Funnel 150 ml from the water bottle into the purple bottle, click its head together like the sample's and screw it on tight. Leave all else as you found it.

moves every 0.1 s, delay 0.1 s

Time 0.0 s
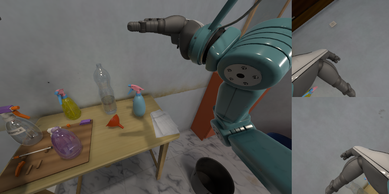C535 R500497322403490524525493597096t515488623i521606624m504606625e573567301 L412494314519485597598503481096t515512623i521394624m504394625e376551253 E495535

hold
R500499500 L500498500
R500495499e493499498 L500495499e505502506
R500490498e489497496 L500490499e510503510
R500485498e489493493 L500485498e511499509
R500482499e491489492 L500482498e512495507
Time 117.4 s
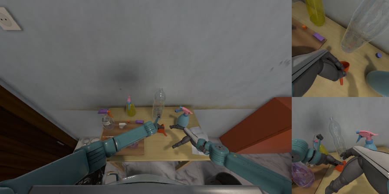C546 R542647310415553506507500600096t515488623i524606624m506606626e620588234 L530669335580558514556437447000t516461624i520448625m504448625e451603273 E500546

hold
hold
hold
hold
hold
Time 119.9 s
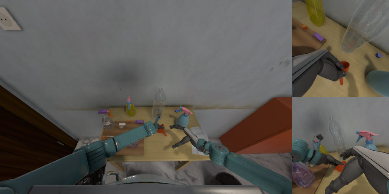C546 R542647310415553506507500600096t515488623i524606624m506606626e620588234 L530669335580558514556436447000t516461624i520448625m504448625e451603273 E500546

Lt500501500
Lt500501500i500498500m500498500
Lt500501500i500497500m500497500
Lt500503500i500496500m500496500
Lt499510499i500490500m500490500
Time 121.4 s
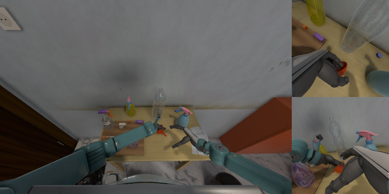C546 R542647310415553506507500600096t515488623i524606624m506606626e620588234 L529668335580559514556437447037t515479624i521427625m504428626e449603273 E500546

L476489503502507506500
L478495509504513512500
L479501513505518516500
L479503516506521519500
L477504517507522521500
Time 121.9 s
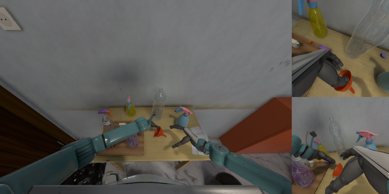C546 R542647310415553506507500600096t515488623i524606624m506606626e620588234 L517664337571570505555448435037t515479624i521427625m504428626e439601276 E500546

L477503517507523522500e499482521
L478504517507523522500e500482519
L478504517507523522500e502484516
L478505516507523522500
L478505515508523522500
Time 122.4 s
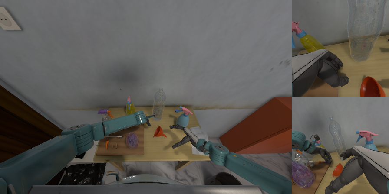C546 R542647310415553506507500600096t515488623i524606624m506606626e620588234 L503667345538592492537477410037t515479624i521427625m504428626e438592286 E500546

L478505515508523522500
L479505514507522521500
L480505514506521519500
L484505511505517516500
L488504507504512512500
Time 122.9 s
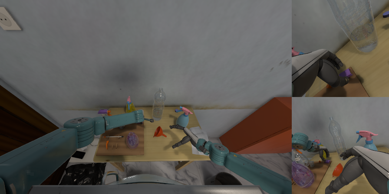C546 R542647310415553506507500600096t515488623i524606624m506606626e620588234 L490670353498600497502497400037t515479624i521427625m504428626e440588290 E500546

L494502504502507506500
hold
hold
hold
hold
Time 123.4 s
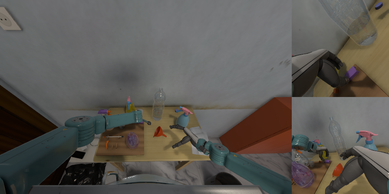C546 R542647310415553506507500600096t515488623i524606624m506606626e620588234 L487671355486599501490500400037t515479624i521427625m504428626e440587291 E500546

hold
hold
hold
hold
hold
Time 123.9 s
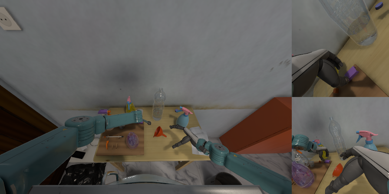C546 R542647310415553506507500600096t515488623i524606624m506606626e620588234 L487671355487599501491500400037t515479624i521427625m504428626e440587291 E500546

hold
L499509499
L499517498
L499521498
L499519498
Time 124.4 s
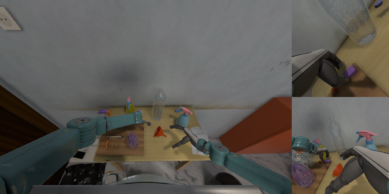C546 R542647310415553506507500600096t515488623i524606624m506606626e620588234 L486675355487599501491500400037t515479624i521427625m504428626e442589289 E500546

L500512499
hold
hold
hold
hold
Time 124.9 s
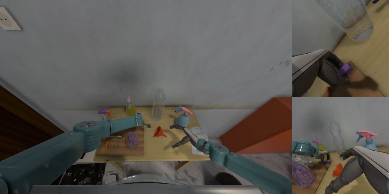C546 R542647310415553506507500600096t515488623i524606624m506606626e620588234 L486680354487599501491500400037t515479624i521427625m504428626e447591287 E500546

hold
hold
hold
hold
hold
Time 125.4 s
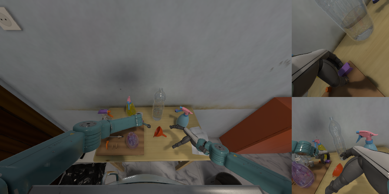C546 R542647310415553506507500600096t515488623i524606624m506606626e620588234 L486680354487599501491500400037t515479624i521427625m504428626e447591287 E500546

hold
hold
hold
hold
hold
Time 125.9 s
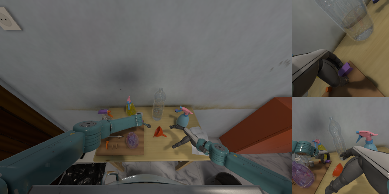C546 R542647310415553506507500600096t515488623i524606624m506606626e620588234 L486680354487599501491500400037t515479624i521427625m504428626e447591287 E500546

hold
hold
hold
hold
hold
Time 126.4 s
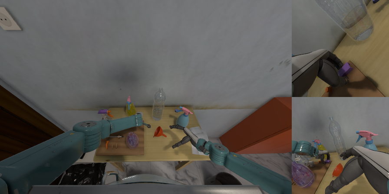C546 R542647310415553506507500600096t515488623i524606624m506606626e620588234 L486680354487599501491500400037t515479624i521427625m504428626e447591287 E500546

hold
hold
hold
hold
hold
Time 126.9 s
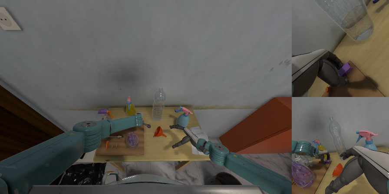C546 R542647310415553506507500600096t515488623i524606624m506606626e620588234 L486680354487599501491500400037t515479624i521427625m504428626e447591287 E500546

hold
hold
hold
hold
hold
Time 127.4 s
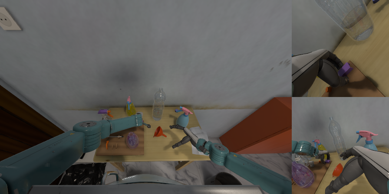C546 R542647310415553506507500600096t515488623i524606624m506606626e620588234 L486680354487599501491500400037t515479624i521427625m504428626e447591287 E500546

hold
hold
hold
hold
hold
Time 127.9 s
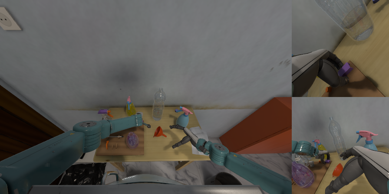C546 R542647310415553506507500600096t515488623i524606624m506606626e620588234 L486680354487599501491500400037t515479624i521427625m504428626e447591287 E500546

hold
hold
hold
hold
hold
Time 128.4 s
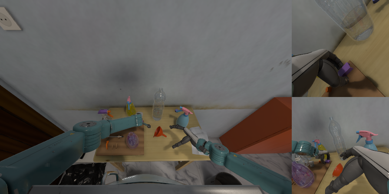C546 R542647310415553506507500600096t515488623i524606624m506606626e620588234 L486680354487599501491500400037t515479624i521427625m504428626e447591287 E500546

hold
hold
hold
hold
hold
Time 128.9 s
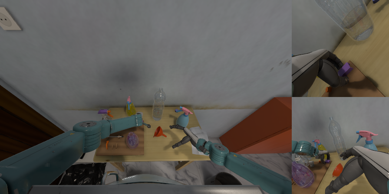C546 R542647310415553506507500600096t515488623i524606624m506606626e620588234 L486680354487599501491500400037t515479624i521427625m504428626e447591287 E500546

hold
hold
hold
hold
hold
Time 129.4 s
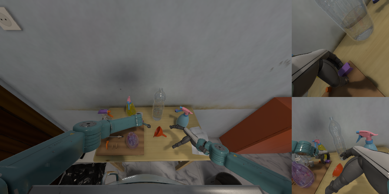C546 R542647310415553506507500600096t515488623i524606624m506606626e620588234 L486680354487599501491500400037t515479624i521427625m504428626e447591287 E500546

hold
hold
hold
hold
hold
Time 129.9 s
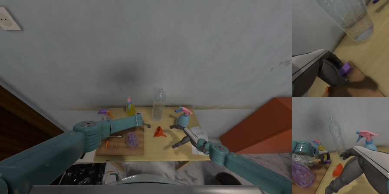C546 R542647310415553506507500600096t515488623i524606624m506606626e620588234 L486680354487599501491500400037t515479624i521427625m504428626e447591287 E500546

hold
hold
hold
hold
hold
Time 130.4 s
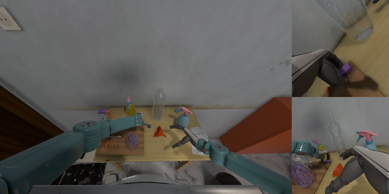C546 R542647310415553506507500600096t515488623i524606624m506606626e620588234 L486680354487599501491500400037t515479624i521427625m504428626e447591287 E500546

hold
hold
Lt500499500i500501500m500502499
Lt500496500i500504500m500506499
Lm500505500
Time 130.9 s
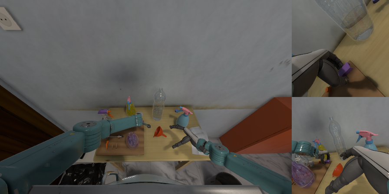C546 R542647310415553506507500600096t515488623i524606624m506606626e620588234 L486680354487599501491500400037t515479624i521427625m504428625e447591287 E500546

Lt500496500i500504500m500504500
Lt500497500i500504500m500504500
Lt500497500i500504500m500505500
Lt500497500i500504500
Lt500497500i500504500m500505500
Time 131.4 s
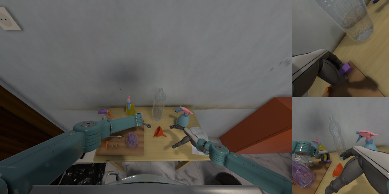C546 R542647310415553506507500600096t515488623i524606624m506606626e620588234 L486680354487599501491500400024t515474624i521434625m504436625e447591287 E500546

Lt500497500i500504500m500505500
Lt499502500i500504500m500499500
Lt500498500i500501500m500501500
Lt500490498i500504499m500503499
Lt501483496i500508497m500506498
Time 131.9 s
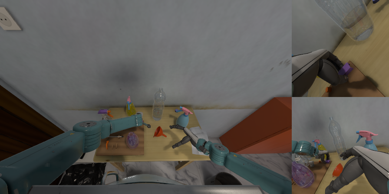C546 R542647310415553506507500600096t515488623i524606624m506606626e620588234 L486680354487599501491500400021t515474624i521438625m504438626e447591288 E500546

Lt502481494i499510496m500507497
L500499500
L499488499t501482495i499511497m501508497e487493507
L497472497499499499500i500512496
L488464487494496495500
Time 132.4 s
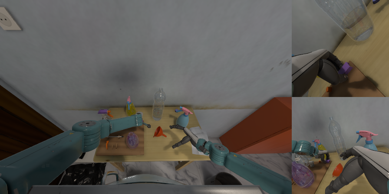C546 R542647310415553506507500600096t515488623i524606624m506606626e620588234 L486678354487599501491500400017t516471624i520438625m504439626e444590288 E500546

L477462477489493490500
L467464473487491488500
L461467475487492490500e441480495
L455477486489495498500e455478496
L450488499492499506500e471481498
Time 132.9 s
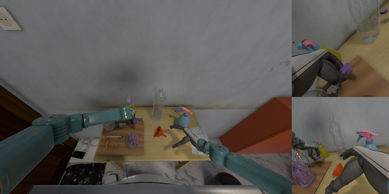C546 R542647310415553506507500600096t515488623i524606624m506606626e620588234 L474660343502599485501485401017t516472624i521439625m504439626e415581289 E500546

L450498508494501511500e484487500
L455505511496502511500e492492501
L471514507498502508500e500499501
L487521503
L498517501
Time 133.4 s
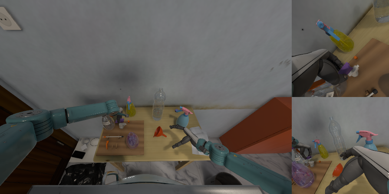C546 R542647310415553506507500600096t515488623i524606624m506606626e620588234 L451659345488596476503476403017t516472624i521439625m504439626e407575289 E500546

L500508500
hold
hold
hold
hold
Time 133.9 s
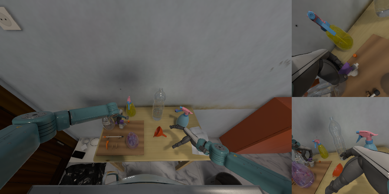C546 R542647310415553506507500600096t515488623i524606624m506606626e620588234 L450664345487596476503476403017t516472624i521439625m504439626e409577289 E500546

hold
hold
hold
hold
hold
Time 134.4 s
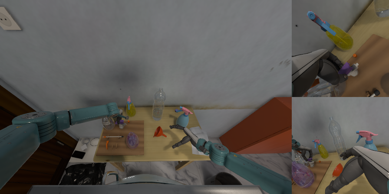C546 R542647310415553506507500600096t515488623i524606624m506606626e620588234 L450664345487596476503476403017t516472624i521439625m504439626e409577289 E500546

hold
L502502500500503500500t502481494i499510497
L504505500500505500500
L504507500500504500500
L502506500500502500500
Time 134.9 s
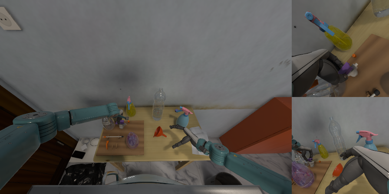C546 R542647310415553506507500600096t515488623i524606624m506606626e620588234 L451665345486596476500476403017t516471624i521438625m504439626e409578289 E500546

L500504499
L499502498
L500501497502500500500
L500500496504500500500
L500500496508500500500
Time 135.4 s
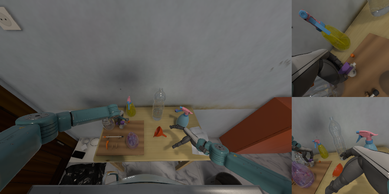C546 R542647310415553506507500600096t515488623i524606624m506606626e620588234 L451666344486596477498477403017t516471624i521438625m504439626e409579288 E500546

L499501496512500500500
L500501496515500500500
L500501496514500500500
L502502498509500500500
L501503501
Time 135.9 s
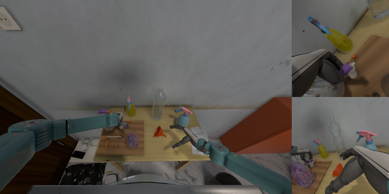C546 R542647310415553506507500600096t515488623i524606624m506606626e620588234 L451667343486599498498497400017t516471624i521438625m504439626e405582283 E500546

hold
hold
hold
hold
hold
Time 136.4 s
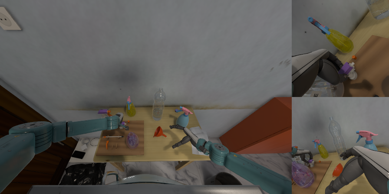C546 R542647310415553506507500600096t515488623i524606624m506606626e620588234 L452668343486599501498500400017t516471624i521438625m504439626e405583282 E500546

hold
hold
hold
hold
Lt500482495i500511496
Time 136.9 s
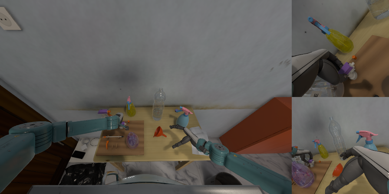C546 R542647310415553506507500600096t515488623i524606624m506606626e620588234 L452668343486599501498500400017t516471624i521438625m504439626e405583282 E500546

Lt500480494i500513496m500508497
L501501499501498500500t502470489i499519493m500512495
L502502499501497500500t503468487i499520492m500513494
L502504499501498500500t503467486i499521491m501514494
L501506499
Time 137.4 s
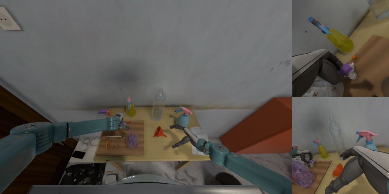C546 R542647310415553506507500600096t515488623i524606624m506606626e620588234 L452668343485599501500501400017t516471624i521439625m504439626e406584282 E500546

L500507499
L500507500
L500509499
R500501501 L500511499
L499513499
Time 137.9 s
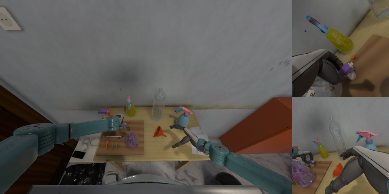C546 R542647311415553506507500600096t515488623i524606624m506606626e620588234 L452670344486599502501502400016t515471624i522440625m505439626e407585282 E500546

L500514498e506503501
L499515498
L499514498
L499511497
L499507497
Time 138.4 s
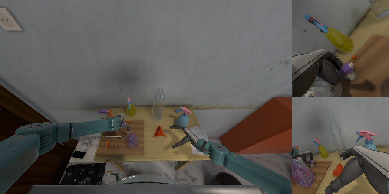C546 R539647310415553506507500600096t515488623i524606624m506606626e617588233 L450670344485599503500503400016t514472624i522441625m505440625e405585283 E500546

L499503497
L500499498
L500498498
hold
hold
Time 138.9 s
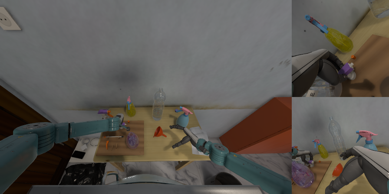C546 R542647310415553506507500600096t515488623i524606624m506606626e620588234 L452669343485599501501502400017t514472624i522440625m505440626e407585282 E500546

hold
L500500500
L500498500t504469489i498517493m500512495
L500495500t503472490i498516494m500511495
L500491500t503474491i498515494
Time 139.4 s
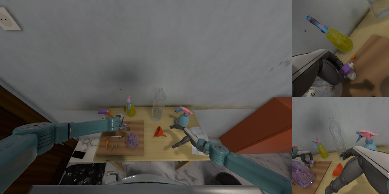C546 R542647310415553506507500600096t515488623i524606624m506606626e620588234 L452669343485599502501502400017t514472624i522440625m505440626e406585282 E500546

L500487500t503476492i498514495m500510496
L500487500
Lt502477493i499513495
Lt502478493m500509496
Lt501478493
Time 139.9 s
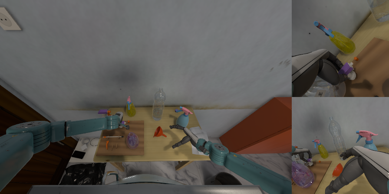C546 R542647310415553506507500600096t515488623i524606624m506606626e620588234 L452664343486599502501502400017t515472624i521439625m504440626e404582282 E500546

L500500500
Lt501479493
hold
Li500512496
hold
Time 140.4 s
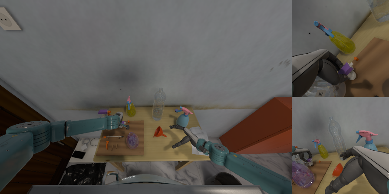C546 R542647310415553506507500600096t515488623i524606624m506606626e620588234 L452664343486599502501502400017t515472624i521440625m504440626e404582282 E500546

hold
hold
hold
hold
hold
